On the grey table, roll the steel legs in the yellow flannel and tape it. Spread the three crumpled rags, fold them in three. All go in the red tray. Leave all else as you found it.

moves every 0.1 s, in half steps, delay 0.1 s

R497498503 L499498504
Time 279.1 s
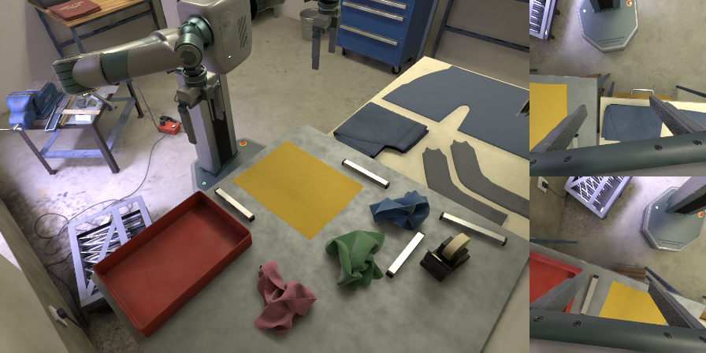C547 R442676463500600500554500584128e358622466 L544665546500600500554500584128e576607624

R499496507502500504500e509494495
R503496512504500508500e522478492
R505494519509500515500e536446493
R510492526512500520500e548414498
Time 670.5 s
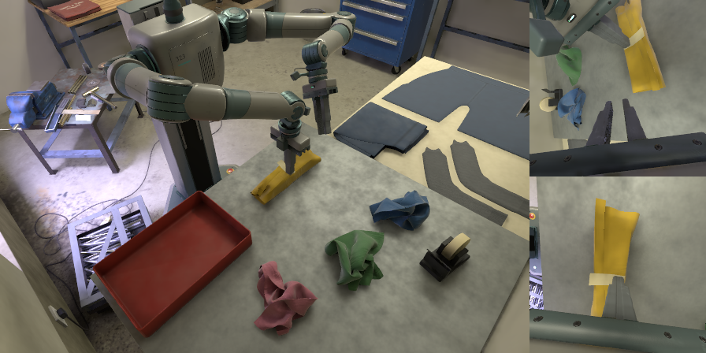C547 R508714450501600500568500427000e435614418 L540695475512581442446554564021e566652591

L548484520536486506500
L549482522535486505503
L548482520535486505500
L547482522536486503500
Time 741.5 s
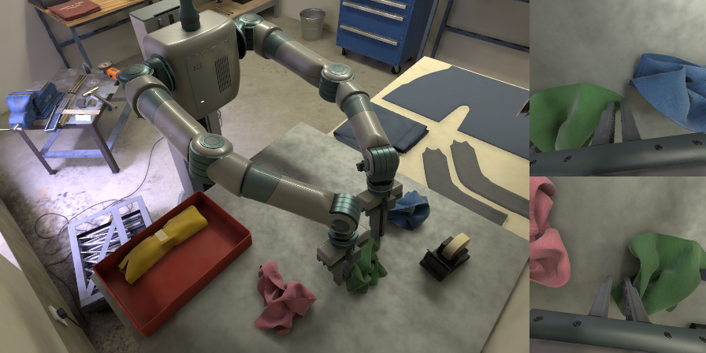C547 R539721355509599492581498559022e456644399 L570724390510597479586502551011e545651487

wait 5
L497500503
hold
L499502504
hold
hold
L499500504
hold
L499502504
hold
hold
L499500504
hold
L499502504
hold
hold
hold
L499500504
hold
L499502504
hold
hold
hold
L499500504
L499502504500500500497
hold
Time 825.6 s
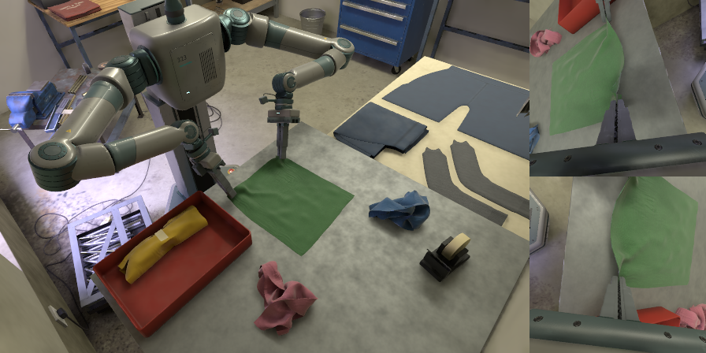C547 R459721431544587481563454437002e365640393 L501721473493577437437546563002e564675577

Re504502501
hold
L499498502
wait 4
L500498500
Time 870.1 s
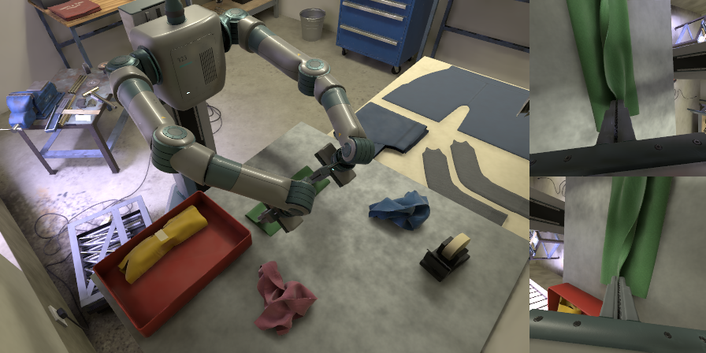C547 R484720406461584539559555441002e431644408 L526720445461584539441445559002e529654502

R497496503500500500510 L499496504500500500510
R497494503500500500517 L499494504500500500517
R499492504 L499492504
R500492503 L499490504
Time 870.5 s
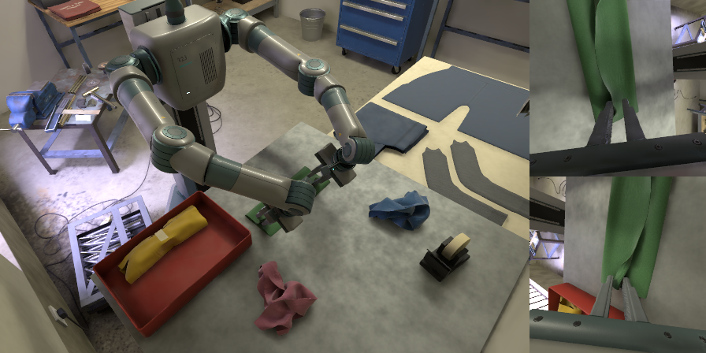C547 R484719406461584539559555441019e431643408 L527720445461584539441445559019e529654501

R504488498 L503486500
R510482490 L509482495
R518478484495500496500 L516478487497502495500
R523474478492500491500 L521474481490502490500
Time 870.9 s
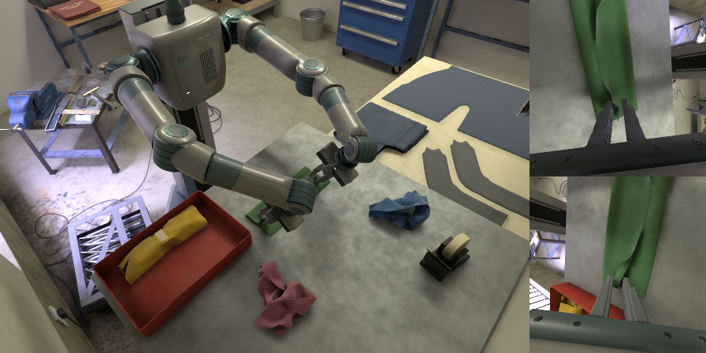C547 R485718404462584539559555441019e432643409 L528718444461583539441445559019e527653500

R530472473486500486500 L527470476485502483500
R534466471482500481503 L533468472481500479503
R535462469478500477500 L535464472478500477500
R532458469476500476503 L534460474476500476503
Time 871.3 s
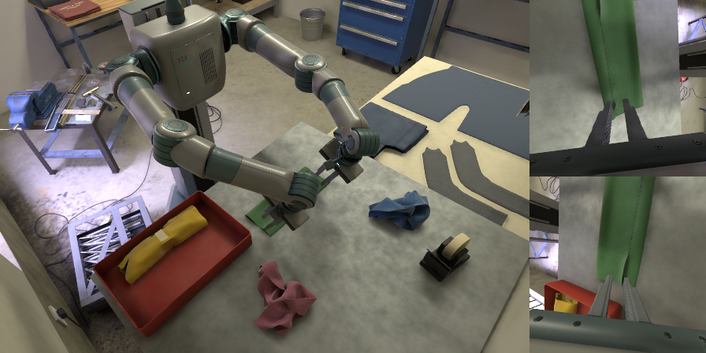C547 R490713399468589532563545437022e433639409 L533713439469590532437455564022e526648499

R527454476474500474500 L528456478474500474500
R519454482476500476500 L517454485476500476500
R512466492481500482500 L509464492483500483500
R504480498490500490500
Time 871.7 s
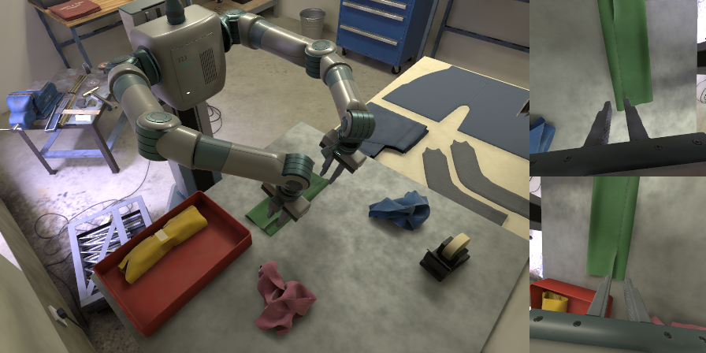C547 R495705395482597518568525431026e424629406 L537706435484597518432476569025e536639508

hold
hold
R500498503
hold
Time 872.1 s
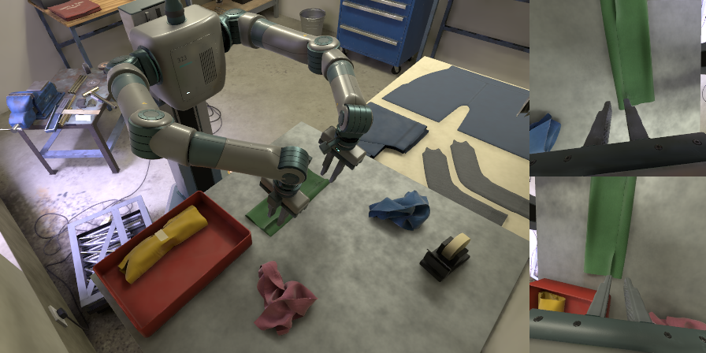C547 R495705394484597516569523431026e423628405 L537705434484597517432477569025e537638508

hold
hold
R499496504 L499498504
hold
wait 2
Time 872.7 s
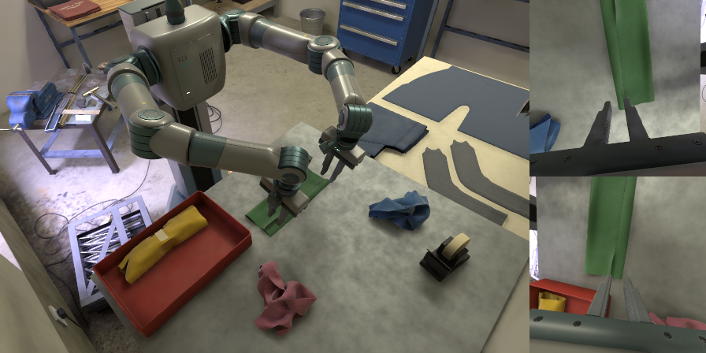C547 R495705395484597516569523431026e423628405 L537705434484597517432477569025e537638508

R497498503
R497498503
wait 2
R495502509497500497503 L495502509497500497503
R490506515495500496508 L489506517494500495508
R482514522491500492500 L482514526491498492500
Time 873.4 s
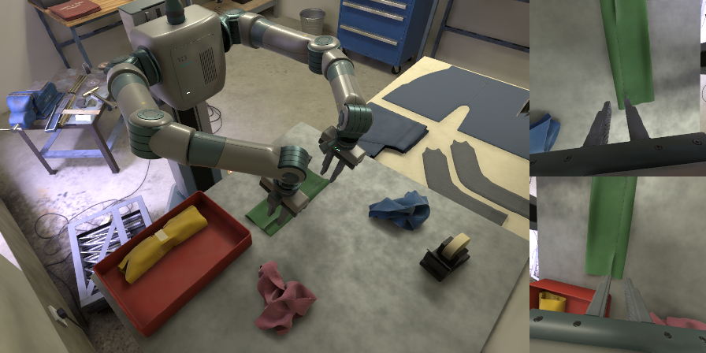C547 R495705395484597516569523431029e423628405 L537705434484597516432477569028e537638509

R477518528490500490506 L475518534489498491506
R474520533489500488500 L472520539490498490500
R474522536489500488505e454490484 L472522541489500488505
R474522536489498488500 L472522539489500488500
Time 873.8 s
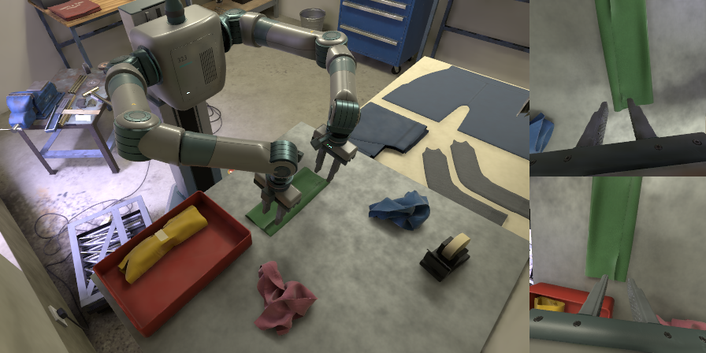C547 R492708399489599511570515430040e415627402 L534708439489599511430485570039e545638517

R474522536487498487506 L472522539488500490506
R475524534488500486500 L472522539488500490500
R478526531490500487500 L473524537488500490500
R480532525492500491500 L478530531491500492500
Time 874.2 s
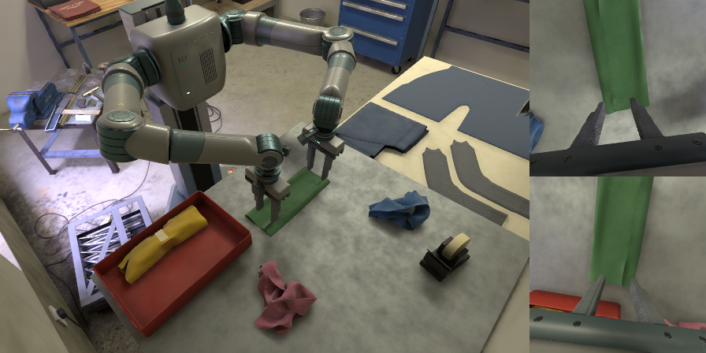C547 R488712404496600503571505430051e407625399 L530712445496600504429495570050e551639526

R484536520 L483536525
R489538514 L489540517498498499500
R492538509 L491540511
R494532508 L494534508
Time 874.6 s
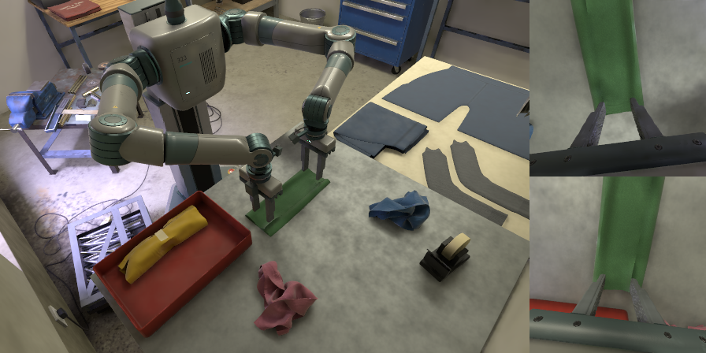C547 R485718408500600499571499430051e404626398 L527718450500600500429500570050e554641530

R495524506 L495524506
L496512505
hold
hold
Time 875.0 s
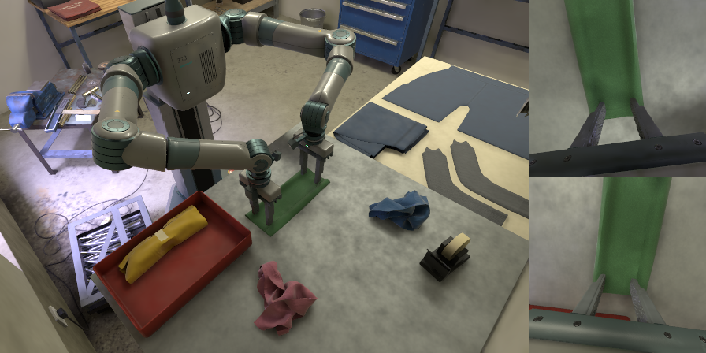C547 R484723409500600499571500430051e404629398 L526723450500600500429500570050e554644530

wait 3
R499500502 L500498500
R500500500
hold
L500498500
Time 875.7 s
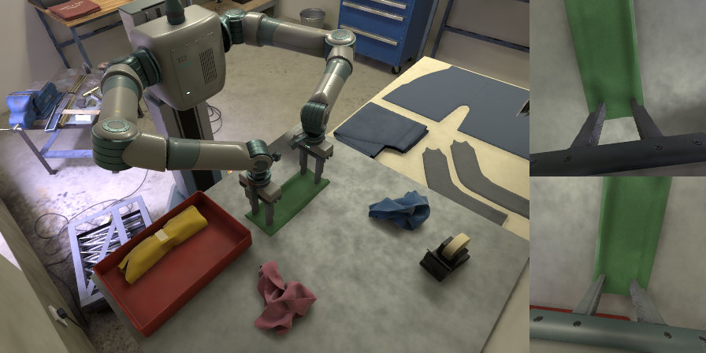C547 R484723408500600499571500430051e404629398 L526723450500600500429500570050e554644530

R499498502
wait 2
R499500502 L500500503
R499502502 L500504503
R499504502 L500506503
R499506502 L499508502
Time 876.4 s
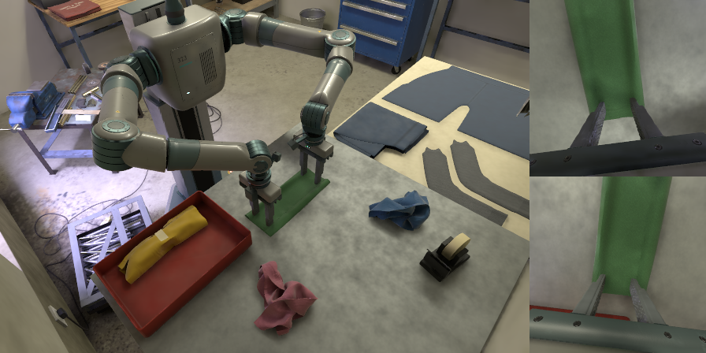C547 R484723408500600499571500430051e404630398 L526723450500600500429500570050e554645530

R499506502 L499508502
L499508502
R499504504500500500495 L499506502500500500495
hold
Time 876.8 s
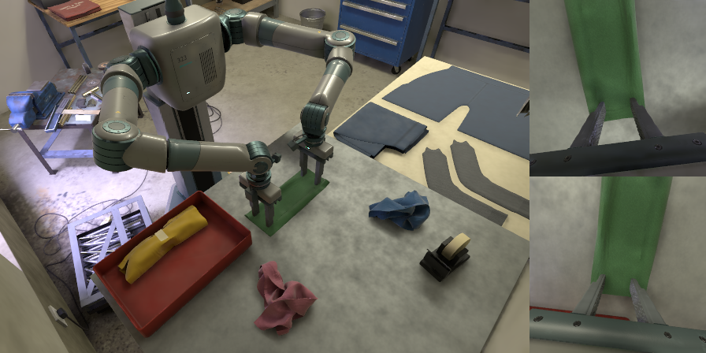C547 R484724408500600499571500430051e404630398 L526724450500600500429500570048e554645530

R500506503 L500506503
hold
R499506502500500500495 L500506503500500500495
hold
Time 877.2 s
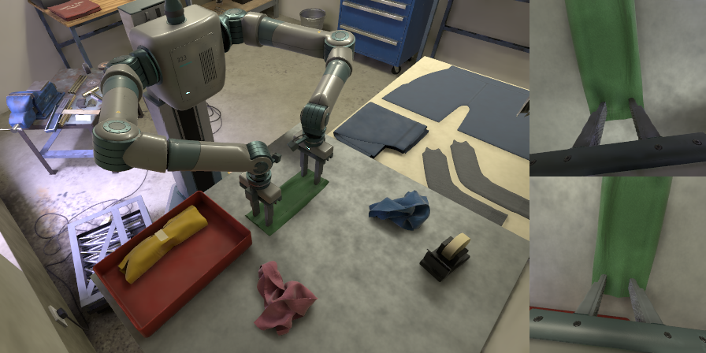C547 R484724408500600500571500430041e404630398 L526724450500600500429500570041e554645530

hold
hold
R499504502500500500495 L499506502498500499495
hold
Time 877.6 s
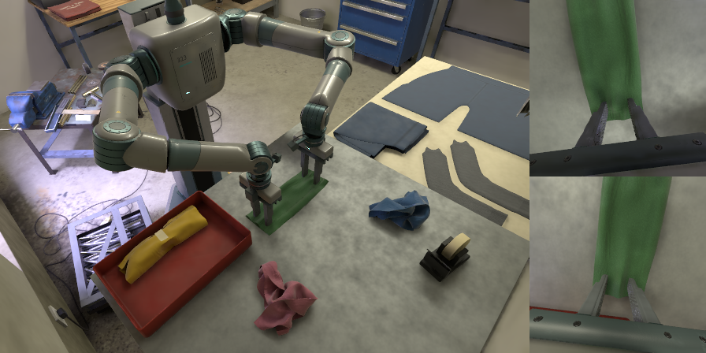C547 R484724408500600500571500430037e404630398 L526724450500600500429500570037e554645530

R500506500500500500497 L500506503500500500497
hold
R500506500498500499496 L500506503500500500496
hold
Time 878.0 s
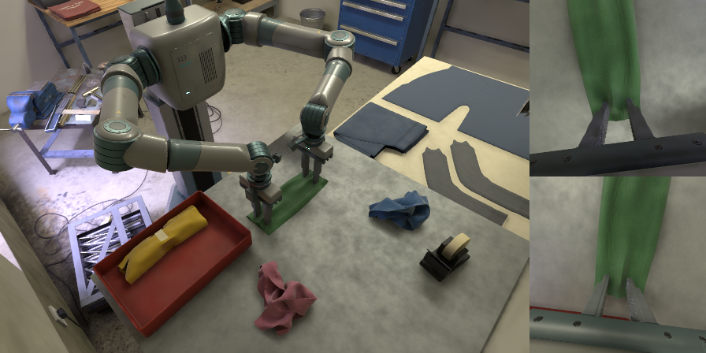C547 R484724408499600500571500430031e404630398 L526724450500600500429500570031e554645530

hold
hold
R499506502500500500495 L500506503499500502495
hold
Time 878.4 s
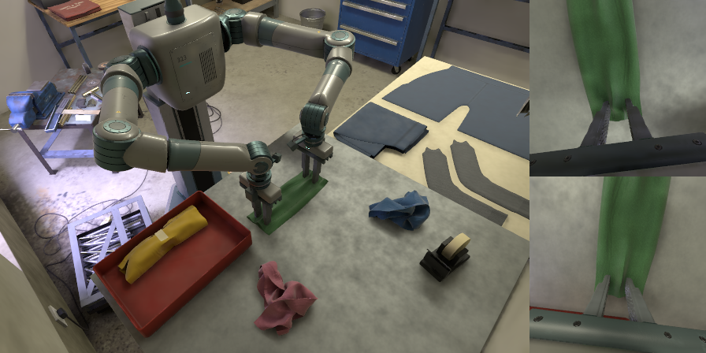C547 R484724408500600500571500430027e404630398 L526724450501600500429501570027e554645530

R499504502500500500497 L500508503500500500497
L499506502
R499506502498500499496 L499506502500500500495
hold
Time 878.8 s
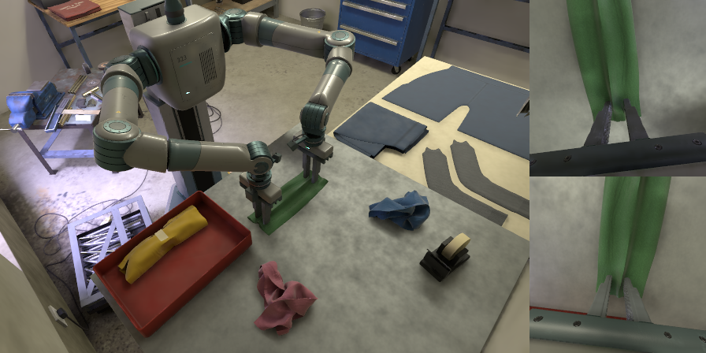C547 R484724408499600500571500430021e404630398 L526724450501600500429501570021e554645530

hold
hold
R500506500500500500495 L500506503500500500495
hold
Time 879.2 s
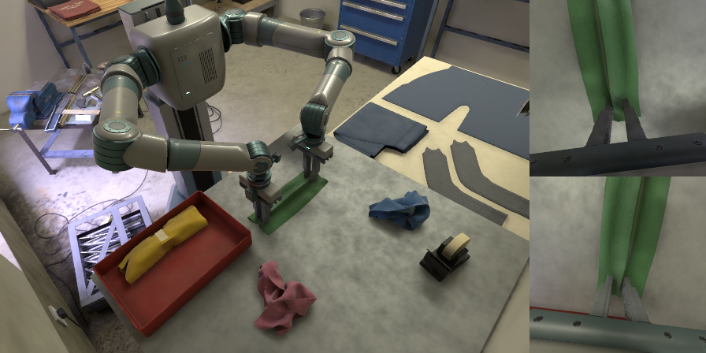C547 R484724409500600499571500430017e404630398 L526724450500600499429501570017e554645530

R500506500500500500497 L500508503500500500497
hold
R499506502500500500495 L499506502500500500495
hold
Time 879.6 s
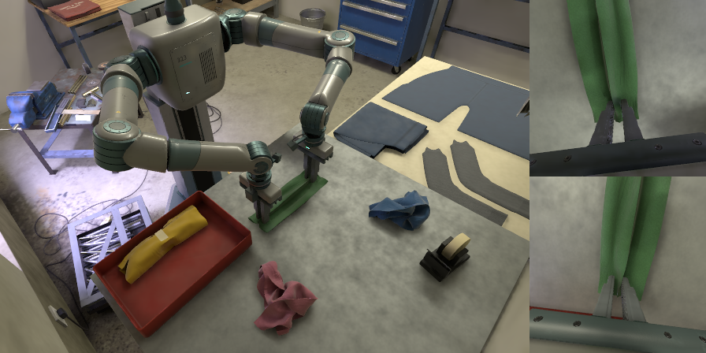C547 R484724408500600500571500430012e404630398 L526724450501600499429501570012e554645530

hold
hold
R499504502500500500497 L500506503500500500496
R499506502500500500497
R499506502500500500497
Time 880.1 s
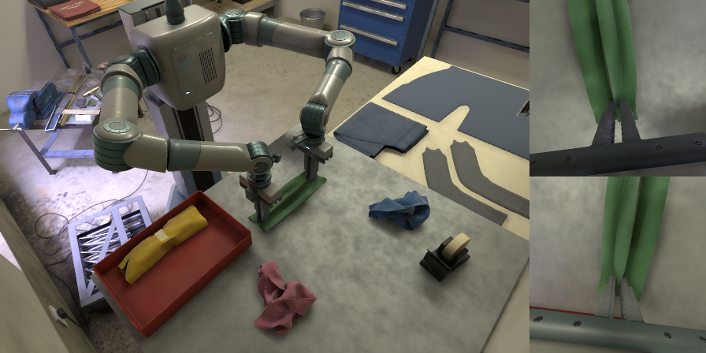C547 R484724409500600500571500430010e404630398 L526724450500600499429501570011e554645530

hold
R497506500500500500497 L500508503500500500497
hold
L499506502500500500497
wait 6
R497498500 L500498503
R497488500 L500488503
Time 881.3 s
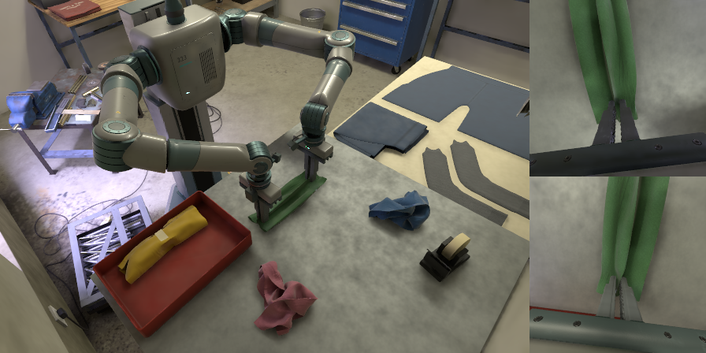C547 R484724409500600500571500430008e404630397 L526724450500600499429501570009e554645530

R497472500498502499500 L500474503
R497460500 L497460503502500501500
R497448500498502499497 L497448503503500500497
R497444500 L496444502
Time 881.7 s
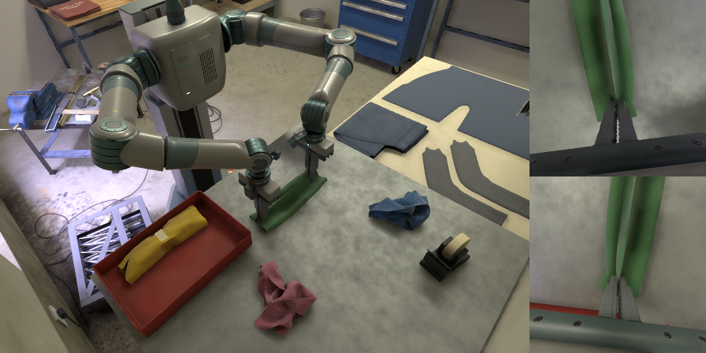C547 R484720408500600500571500429004e403629397 L526720450500600500429500570005e554643530

R496444499 L494444501
R493448499 L493446499500500500504
R491448498 L491446498
R488448498499500502504 L488448498
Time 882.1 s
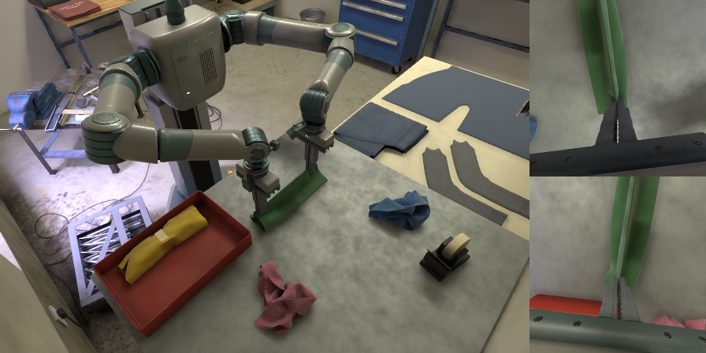C547 R483711408501600500571499429004e401624398 L525711450500600500429500570004e553638530

R487446497 L487448497
R485446496e489472504 L487448497
R485448496e489472504 L487448497
R485448496 L487448497
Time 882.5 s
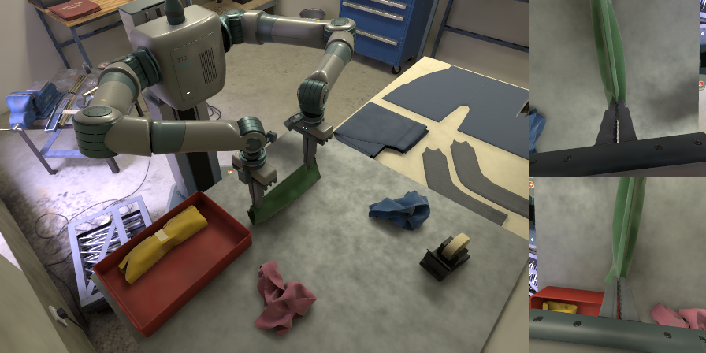C547 R481702407500600499571499429004e398620398 L523702449500600500429500570004e552634529

R487452497 L487452497
R487456497 L488458498
R491466498 L490466500
R493474499 L493474499
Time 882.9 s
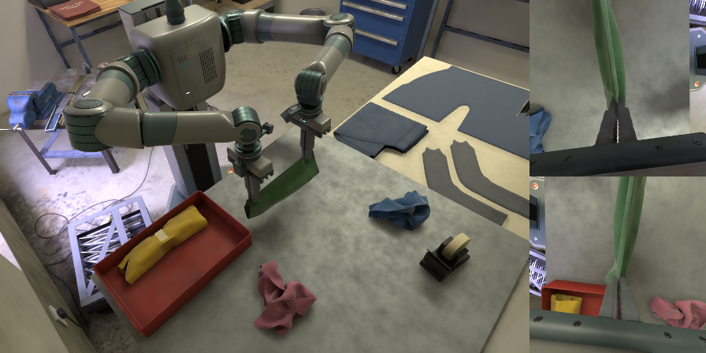C547 R479695406500600499571499429004e395615399 L521695448500600500429500570004e551629528

L496484502
hold
R499496502
L500498503
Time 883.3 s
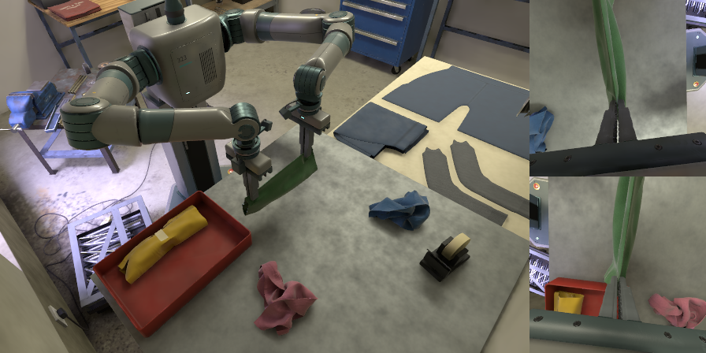C547 R479692406500600499571500429004e394614399 L520692448500600500429500570004e551627527

hold
hold
hold
hold
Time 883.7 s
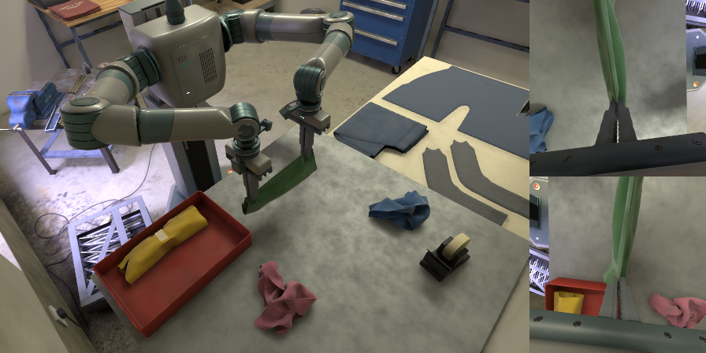C547 R479692406500600499571500429004e394614399 L520692448500600500429500570004e551627527

hold
B501500499
B507500491
B518501478
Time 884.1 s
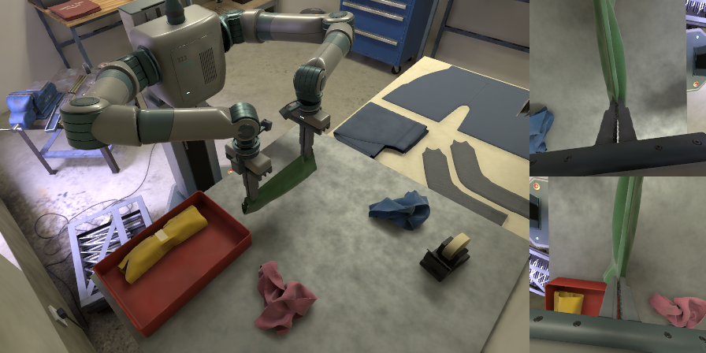C547 R478692406500600499570499429004e394614399 L520692447500600500429500570004e551627527

B530501463
B538501454
B540500453
B535500459
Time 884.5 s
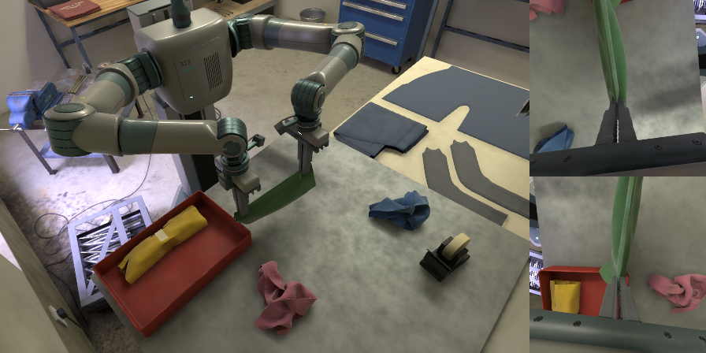C547 R471693389500600499562500422004e388614393 L517693426500600500437500578004e555628506

B525500470
B511501485
hold
hold
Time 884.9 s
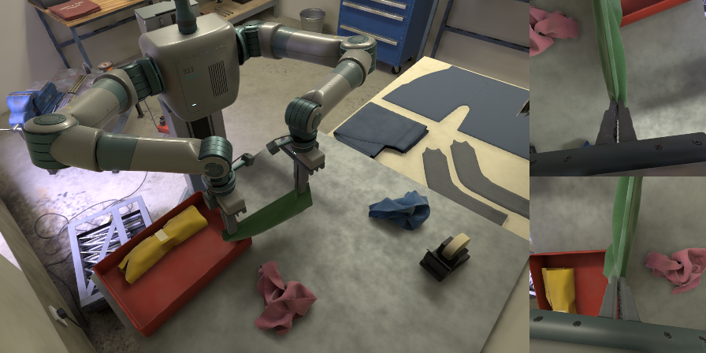C547 R465693378500600500557500418004e380614387 L514693412500600501443499582004e558627485

hold
hold
hold
hold
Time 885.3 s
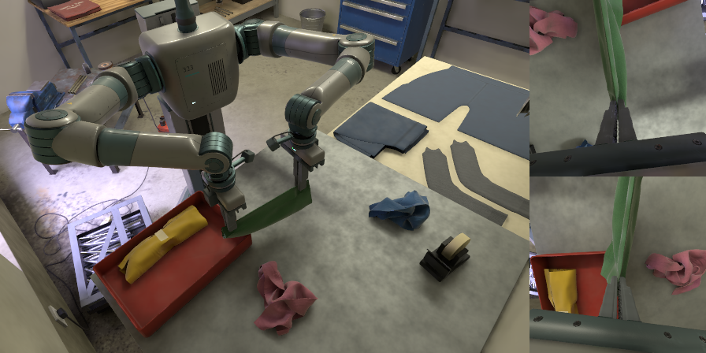C547 R465692379500600499557500418004e381614388 L514692413500600500443500582004e558627486

hold
hold
hold
hold
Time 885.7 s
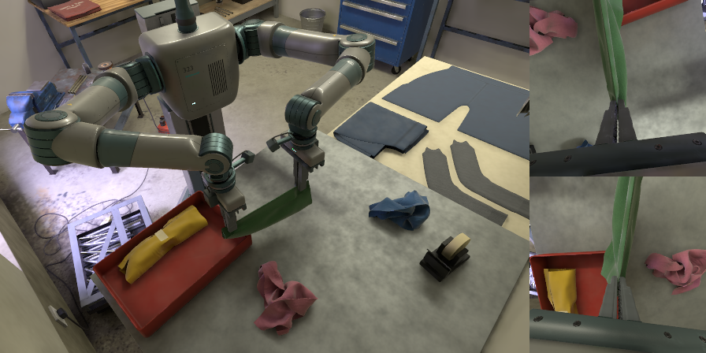C547 R465692379500600499557499418004e381614388 L514692413500600500443500582004e558627486

hold
R493496497 L490496500
R482492491500498500500 L478492495500498500500
R467486481500496500500 L462488487500496500500
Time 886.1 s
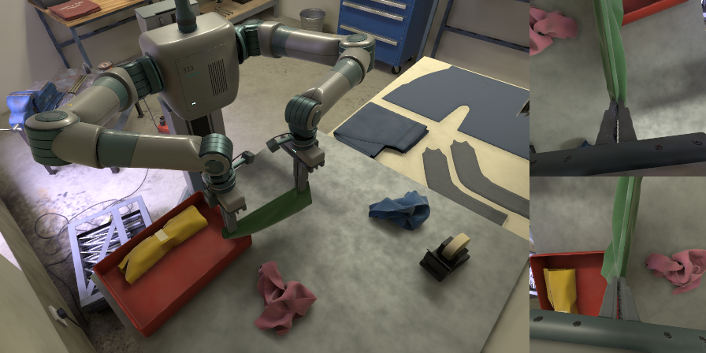C547 R465692379500600499557500418004e381614388 L513692413500600500443500582004e558627486

R454484474500496500500 L451484481
R448484469500494500500 L442484476500496500500
R447484467 L440482475498494499500
R447484467500494500500 L439482477
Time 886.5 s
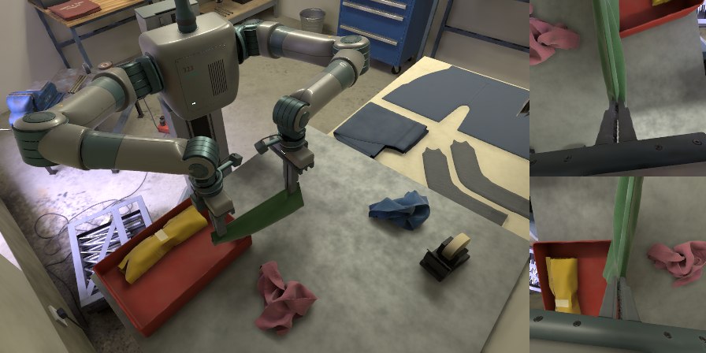C547 R457690374500600500559500419004e374615388 L505690409500600501441499581004e553626481

R447482467499494502500 L439482477498494499500
R445482469499494502500 L439484477
R445482469499494502500e462498506 L438484476499494502500
R445484466500494500500 L438484476499494502500
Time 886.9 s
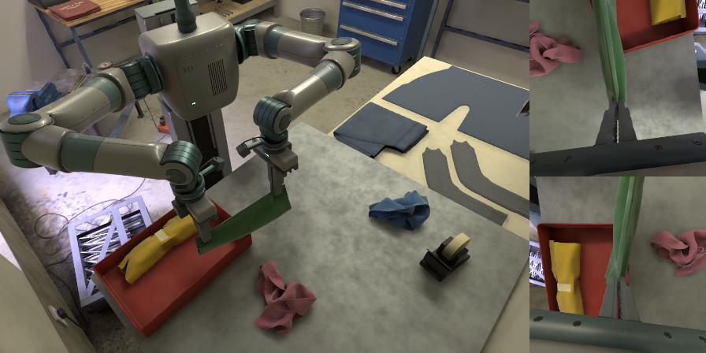C547 R448688369500600500562500421004e366615388 L495688405501600500438500579004e545624475

R444484465 L435484476
R441486465500496500500 L435486476500496500500
R441486465499496502500 L432486473500496500500
R439486464499494502500 L432488473500494500500
